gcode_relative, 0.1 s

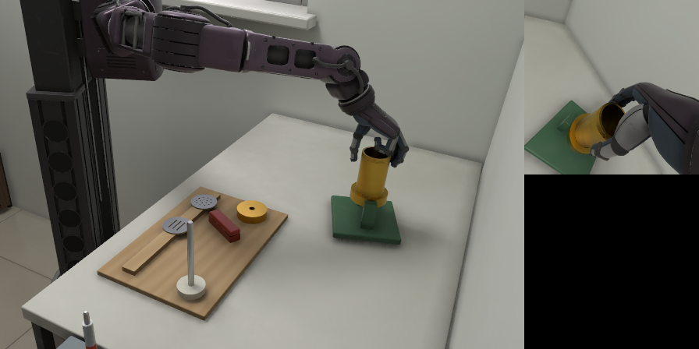R 582 -374 148, -1 0 -100, 100 -8 -1, 62, tips 12 2 104, 20 77 105, 6 77 106, -8 34 53, -18 33 48. Base. Camera 335 -1200 569, 4 87 -49, 100 -1 6

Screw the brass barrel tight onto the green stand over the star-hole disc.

G91 G1 X0.3 Y-0.1 Z0.2 A0.0 B0.1 C9.4 S61.9
M100 (ring) 0.0 -0.3 1.0
M100 (little) -0.4 -0.1 1.0
